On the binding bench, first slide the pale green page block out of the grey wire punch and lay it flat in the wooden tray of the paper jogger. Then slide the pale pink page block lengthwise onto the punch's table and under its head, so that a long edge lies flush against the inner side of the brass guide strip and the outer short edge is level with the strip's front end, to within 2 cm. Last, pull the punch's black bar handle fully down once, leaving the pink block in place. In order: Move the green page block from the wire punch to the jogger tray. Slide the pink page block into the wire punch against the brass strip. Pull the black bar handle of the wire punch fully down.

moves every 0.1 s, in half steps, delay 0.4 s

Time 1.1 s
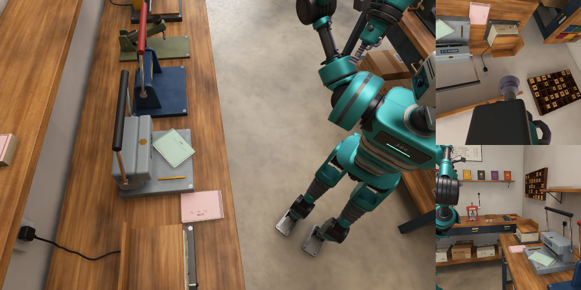C558 R586612375461579453563485424040e580619447

hold
R498506496
R493520493502500498500e501518494
R493538493504500498500e503538490
R498548496e499554490
R502550502e498558496
R502544504e498554496
R502536504e501548494
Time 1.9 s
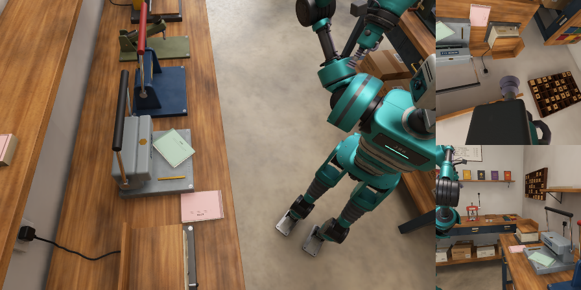C558 R585616374462580454563486423040e580620446

R504536504e504548496
R505538506498500500500e504550498
R505530506498500502500e508544497
R505516506498500502500e512530497
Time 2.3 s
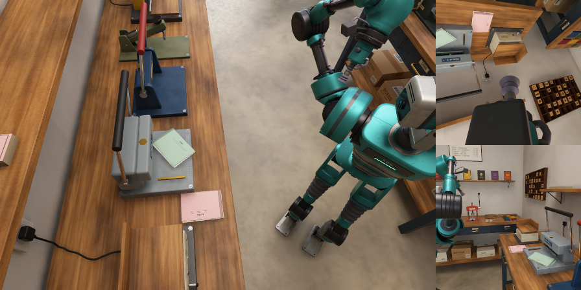C558 R585626374462580454563486423040e579632445

Re510514501
hold
hold
hold
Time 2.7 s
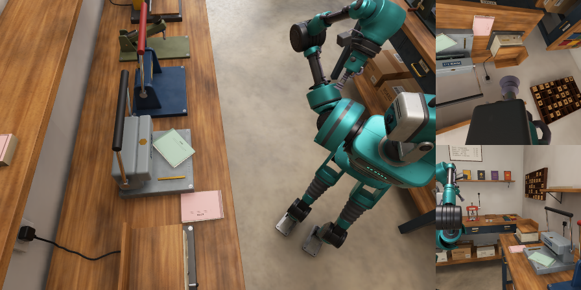C558 R586633375461579453563486424040e580643444

hold
R498500500
R494498501500498502500
R486496499500496504500
R474496500499492506500e496508504
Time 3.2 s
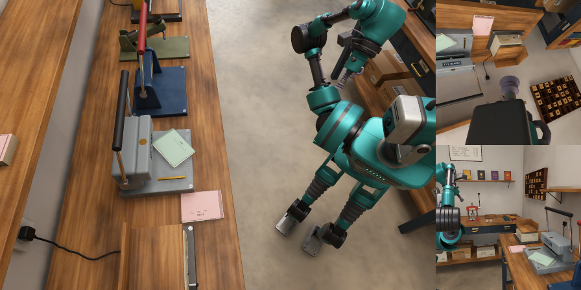C558 R586633375461579453563485424040e582645444

R462494501499490508500e497514508
R450492504501488510500e493516507
R440492505501484514500e489520507
R428494508502482518500e485524507
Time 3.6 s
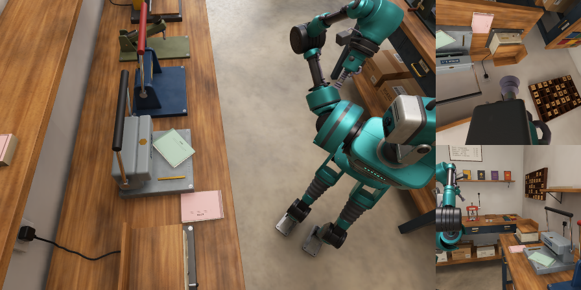C558 R584633375461578452565487425040e581645444

R417496511504480522500e483526508
R407502514508480523500e483528508
R399510517510478525500e481532508
R391518519514478527500e478534506
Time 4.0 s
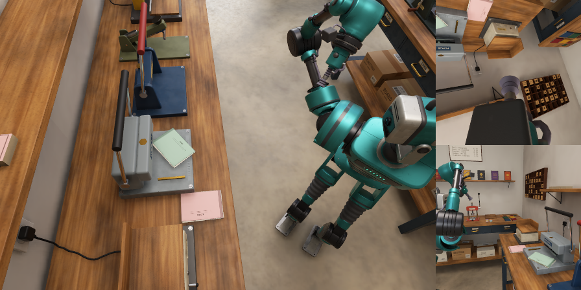C558 R572631376459575448574493433040e579649445

R383528522519476530500e478534504
R378538525525476532500e476536504
R378550527529474532500e474536500
R378562527535472531500e474538498
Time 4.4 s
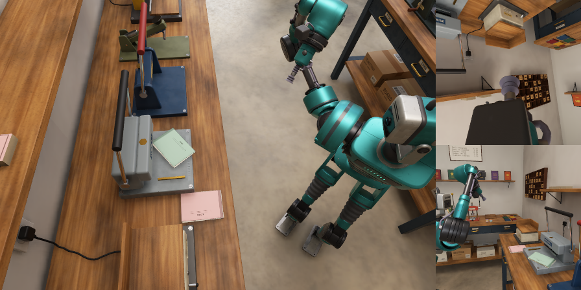C558 R551632380455571445584511446040e575655447

R380574527541470531500e474536496
R386584526545468528500e473534494
R392592523550466526500e471534490
R399598521554464523500e471534488
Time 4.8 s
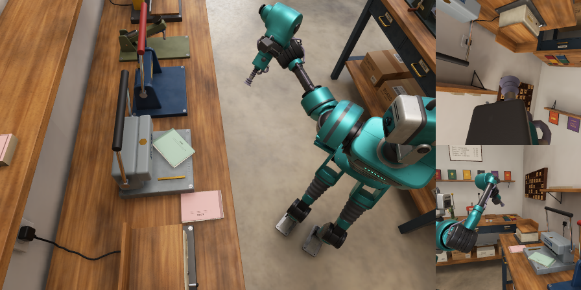C558 R524642385450570449586539469040e569663447

R409602520556460521500e473528486
R421602519558458519500e475528486
R429600518558456515500e475526484
R437594516557456511500e477522484
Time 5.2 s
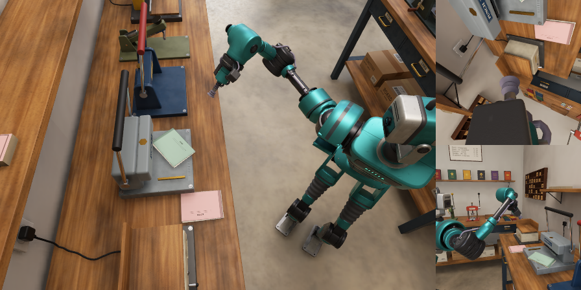C558 R499661391447575462579561509040e563671446

R447588515557456509500e481520486
R457580514553458507500e481518486
R463574513551460504500e483516485
R469564513546462502500e483512485
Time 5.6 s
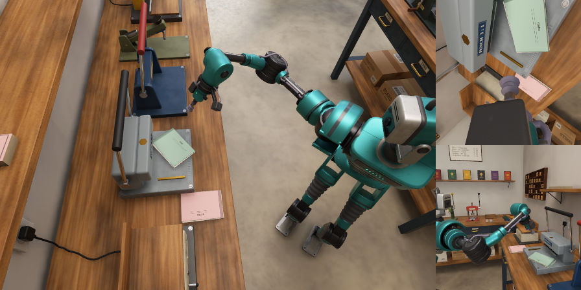C558 R482684395447582478560555558040e557677443

R477554510540466501500e485512487
R481544510534472501500e487508489
R485536507528476500500e489508491
R488524505520482500500
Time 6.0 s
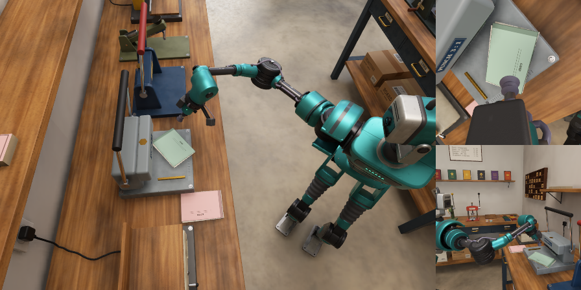C558 R472701398448585495534526590040e552681439

R494516505514490501500
R498508502508494499500
hold
hold
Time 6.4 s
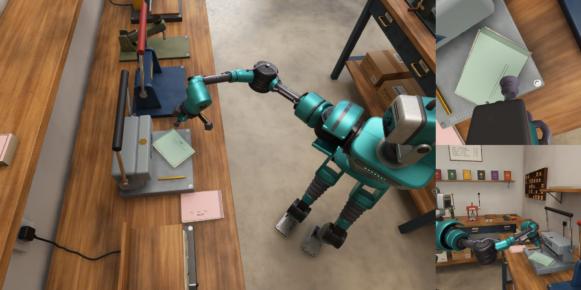C558 R468710400448585504514503599040e549683437

R496508500497502492460
R492518501497500484500
R488528501498500474500
R486534501495500468500
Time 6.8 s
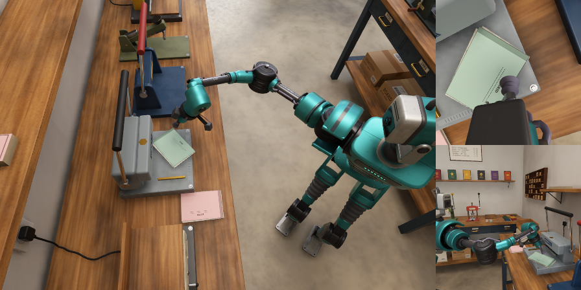C558 R468712400447585507510498600040e549683436

R484536499495500466500
R486538499495500466500
R488542499495500468500
R488542501496500474500
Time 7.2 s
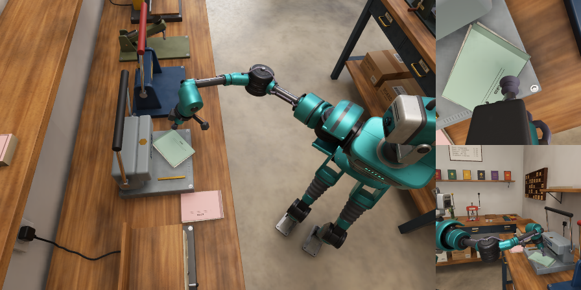C558 R466716400461592505510499600000e546683432

R492534501499500486500
R496524500
R498512502500502500500
hold
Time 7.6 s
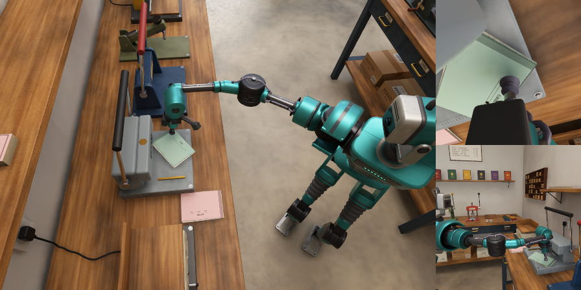C558 R462725400485599501509501600000e538684421

R500502500
hold
R502502500
R512500497
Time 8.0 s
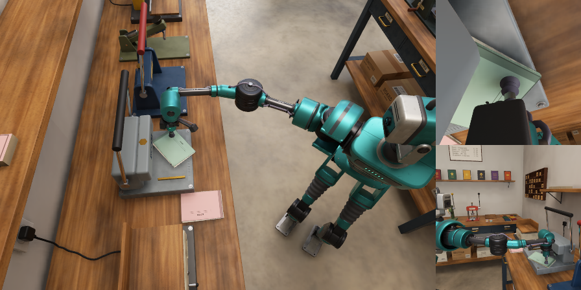C558 R462729400489599500510501599000e535686416

R527500492
R547500486
R563498481
R562490479496500502500
R552480479490500503500
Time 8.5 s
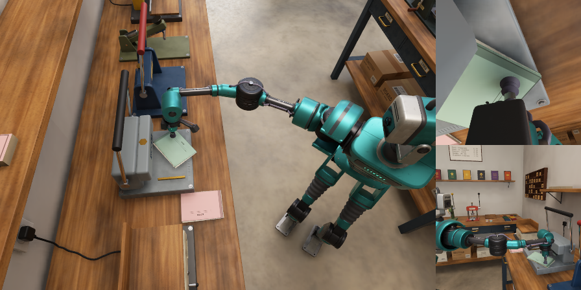C558 R464729399489599500510501599000e536686417

R538462477482502506500
R523446470479506508500
R510448451481510508500
R500458430485514507500
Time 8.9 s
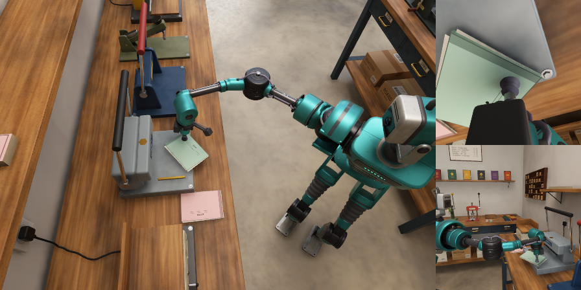C558 R476728395487599499510502599000e543684428

R496462410485518509500
R495462400485520509500
R495462396485520509500
R495462396485520507500
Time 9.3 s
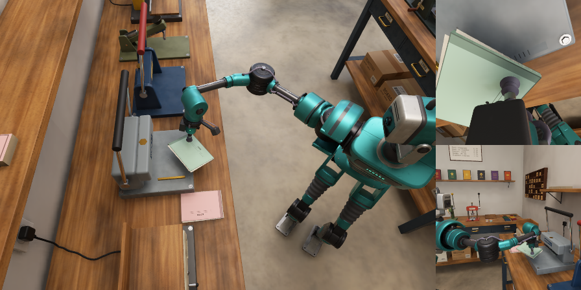C558 R481718386481597486516517597000e546683433

R497462396485520507500
R497464396485520507500e469492440
R495470394486518503500e470488432
R493476394488518501500e471486420
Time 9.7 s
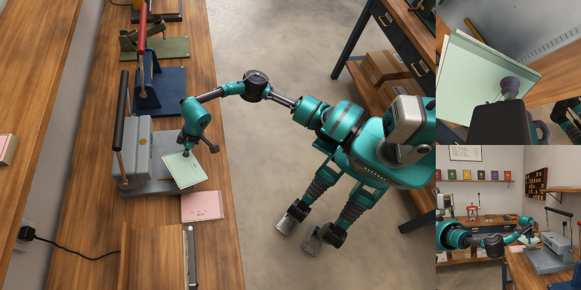C558 R480710364472594479529529591000e540683425

R493484394492516499500
R495488392495514494500
R494496390499514492500
R494500390499512492500
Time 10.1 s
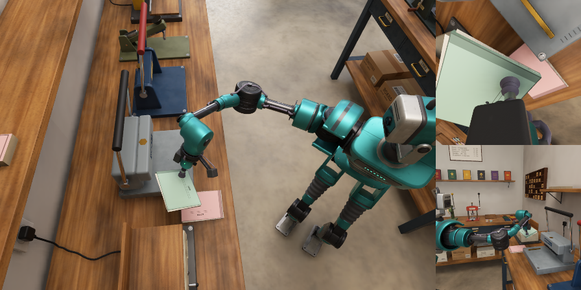C558 R478703341466591474541539583000e533682410

R493502398501510492500
R494504410501510492500
R496504436501508494500
R497502462
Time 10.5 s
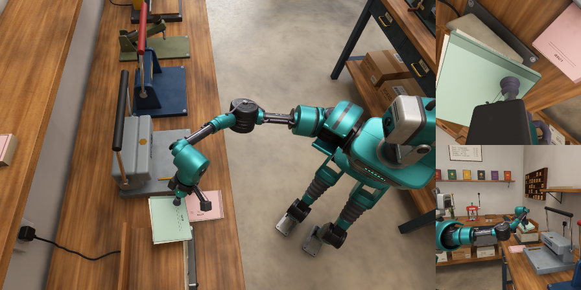C558 R477701316468592476552538576000e528679387

R499500484500502500500
R500500496
hold
hold
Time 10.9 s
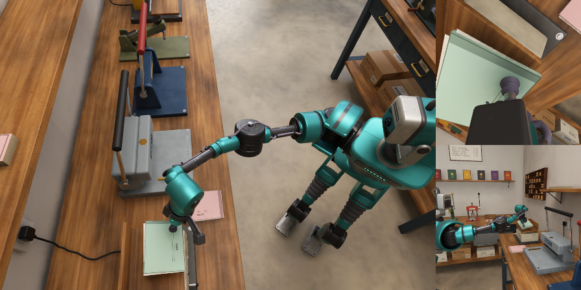C558 R476701299472594479559534573000e531675363

R496510496
R491520493
R485530487498502500500
R481536486
R485528487
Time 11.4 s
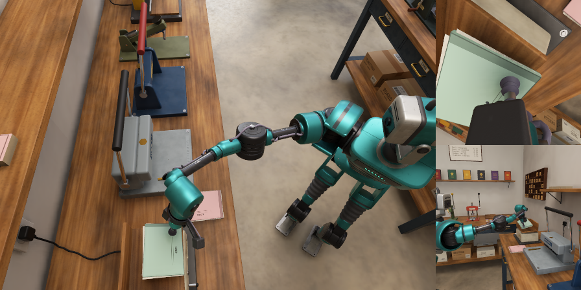C558 R476701298472594479560534573000e532675360

R489520493500500500500
R492512499
hold
hold
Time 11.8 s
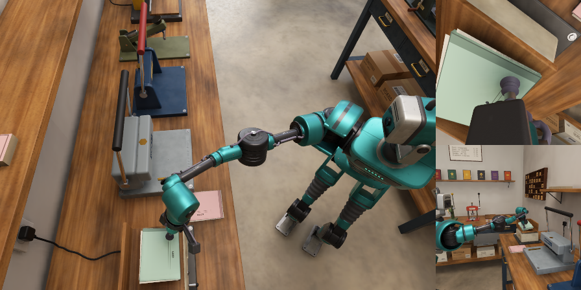C558 R473707295472594479560534572000e534676354

R494506501498500502530
hold
hold
hold
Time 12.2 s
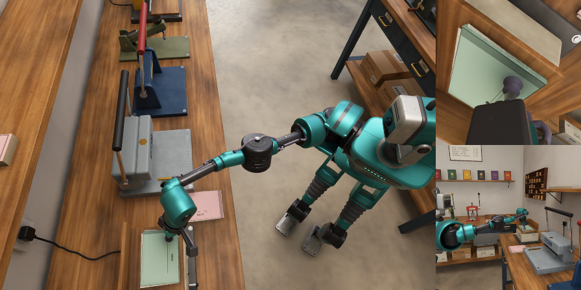C558 R472709295473594479561533572000e536676350

R498500500
R502490502500500500500
R506480505
R515468513500498502500
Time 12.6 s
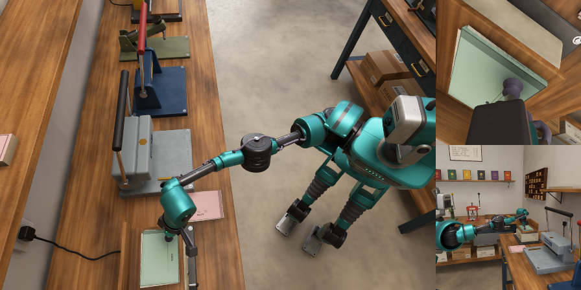C558 R472710295472594479561534572040e536676350

R526462522500496504500
R537474535501492506500
R548492548503488508500
R560506561505486512500
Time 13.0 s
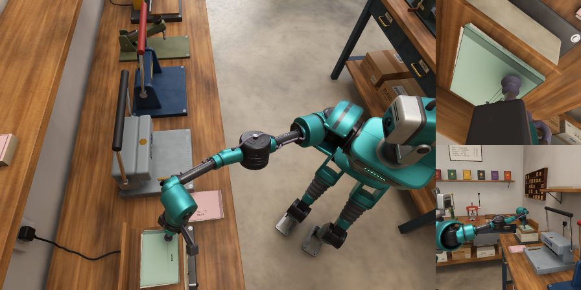C558 R473707295472594479560534572040e535676352

R570512566505484514500
R572522568505482514500
R568532568505482514500
R564542565505482514500
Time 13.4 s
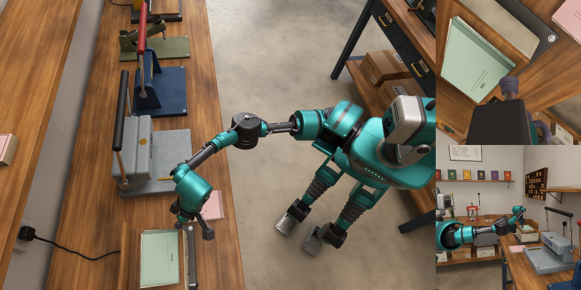C558 R482702304467592478553537577040e529677371

R562548561507482513500
R555550553507484513500
R546546544505486510500
R531534529505490506500
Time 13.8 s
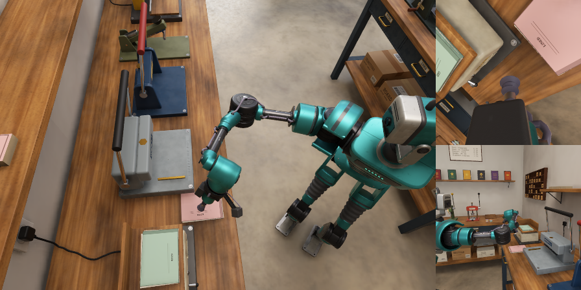C558 R497708319459588477538539584040e529682395

R518520519502494504500
R509510509502498502500
hold
hold
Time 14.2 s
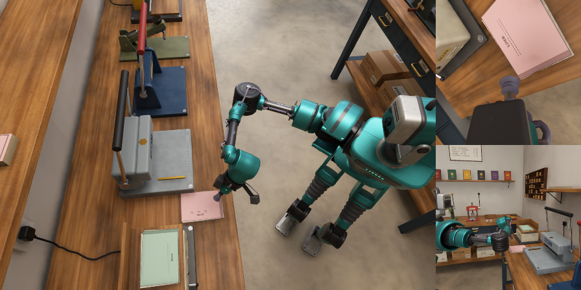C558 R508718330454585475524539589040e533685410

hold
R496508500503500494460
R492518499509500485500
R488530499514500479500
R484540501518500472500
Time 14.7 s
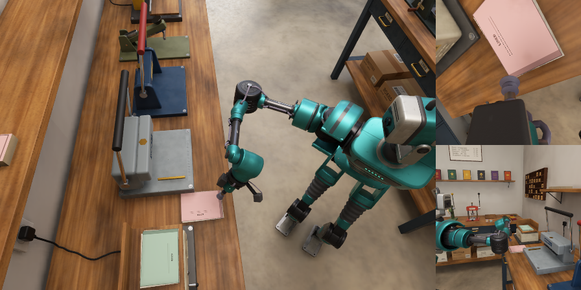C558 R510720332453585476522538590040e534685413

R482542500519502470500e487502463
R482542500519502470500
R484544501516500475500
R486548501514500479500
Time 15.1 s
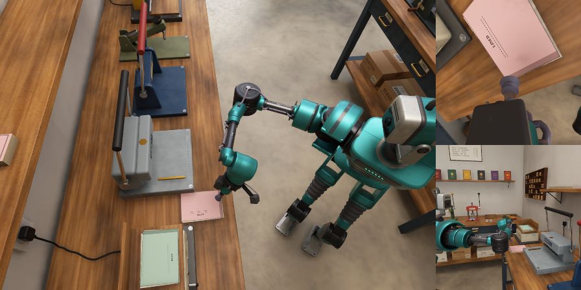C558 R509724332462591481526530592000e533686410

R492538501509500487500
R496526500
R498514500
hold
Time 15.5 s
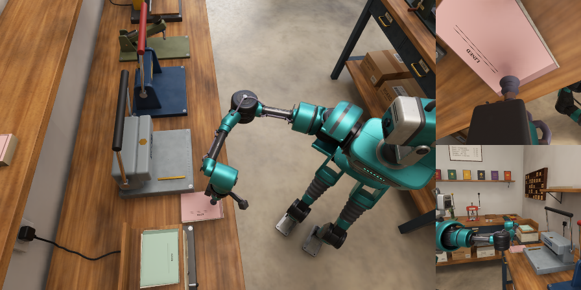C558 R505733332483598495531510595000e530687402

R502502500500500500500
hold
R500500500
R502490498
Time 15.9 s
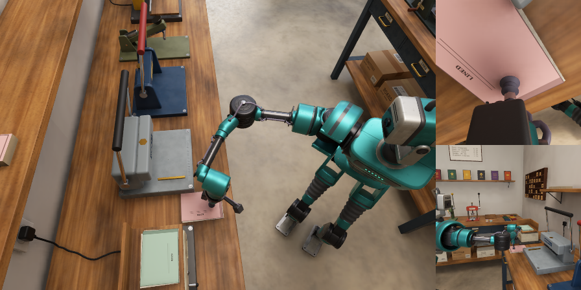C558 R503739332489599499531505595000e529689399

R502474496
R503448494
R503428494
R502430500
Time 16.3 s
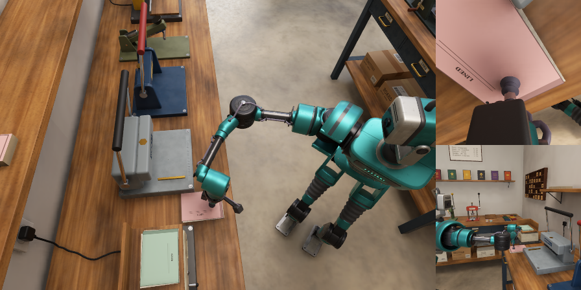C558 R503739332489599499531504595000e529689399

R497444512
R489466533
R480486552
R472498575500500498500
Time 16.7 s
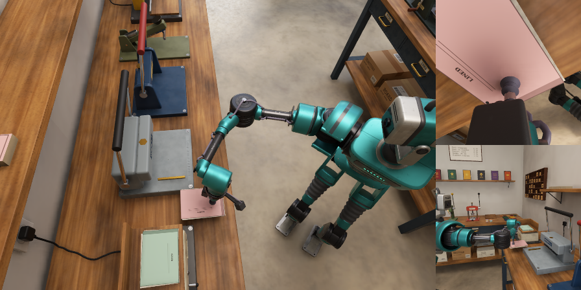C558 R504727331489599499531505595000e529687399

R468506591
R464510597
R464508597
R468506589502502500500
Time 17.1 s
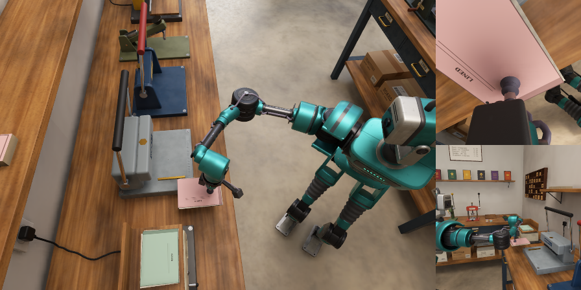C558 R501721340489599499531505595000e530685404

R471506579
R479506558
R487504535500500500500
R495500514
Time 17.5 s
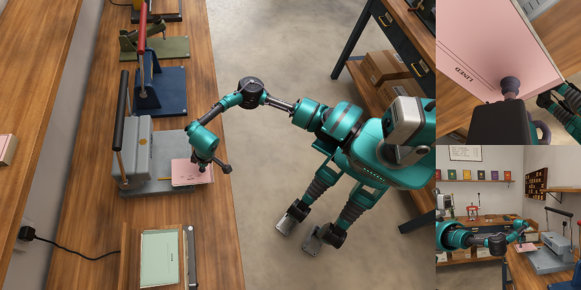C558 R493723361490600499531505595000e536685418

hold
R500500500
hold
hold
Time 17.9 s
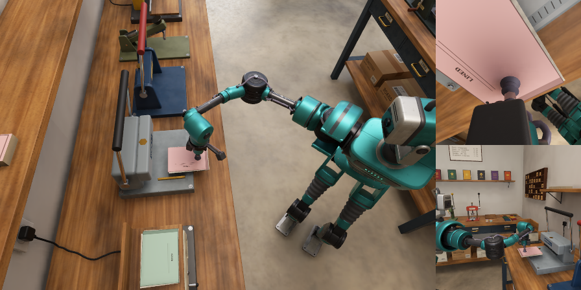C558 R489724372491600499532504595000e540685425

R494506497
R484516495
R471524494
R463524491
R457516490500498502500
R453508490e479496462
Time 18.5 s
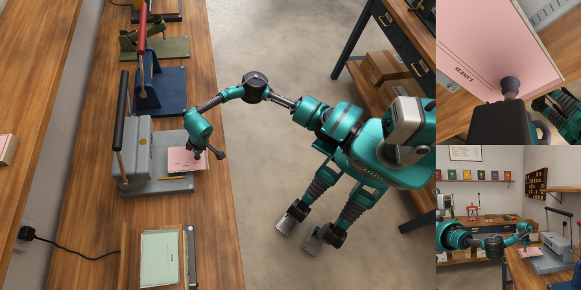C558 R489725372491600499532504595000e540685424

R451502490
R453500490
R461500491
R469500493
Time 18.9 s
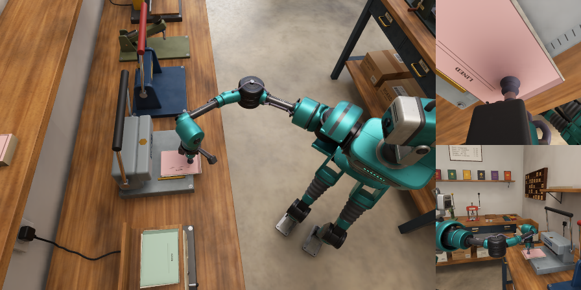C558 R481729370491600499531504595000e536686419

R477500494
R484500495
hold
hold
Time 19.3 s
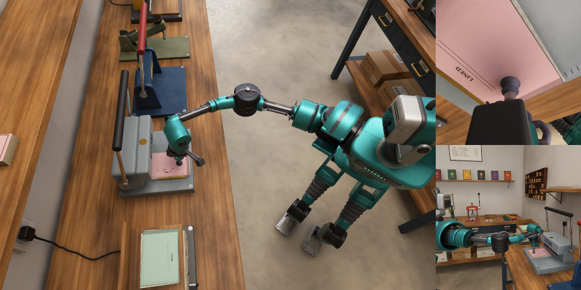C558 R471729368491600499531504595000e532686409

R500502496500500500530
hold
hold
hold
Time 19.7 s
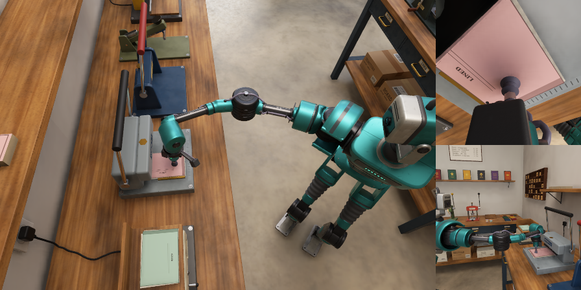C558 R467729368491600499531503595000e531686405

R500498502
R500488502
R500474500498500502500
R500450502499500508500
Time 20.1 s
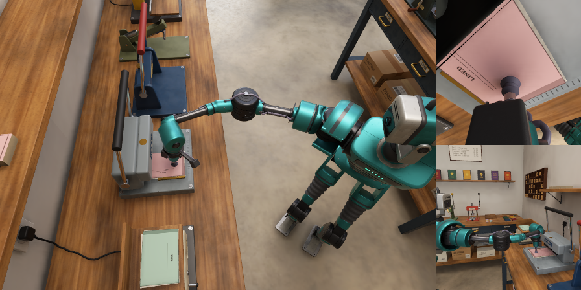C558 R467730367491600499531503595040e531686405

R498428504497500516500
R500416504496500526500
R501412506497502532500
R499410506497502534500
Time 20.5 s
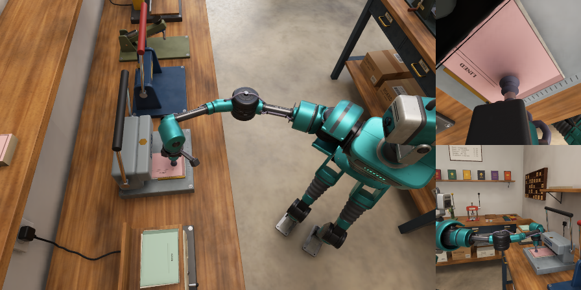C558 R467727367490600499531504595040e531685405

R497410506497500534500
R495408506497500534500
R492406505495500535500
R488404505495500537500
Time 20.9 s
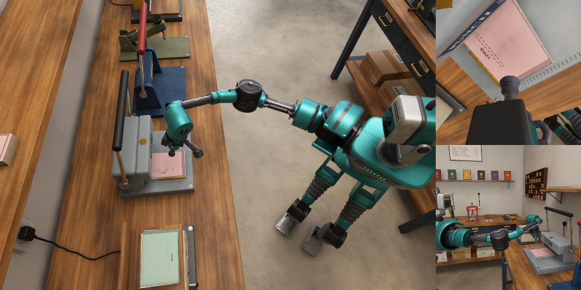C558 R467709368472596497530512595040e534681412

R482404506497500536500
R478402504497500534500
R474402504497500534500
R470402503497500534500e497474484
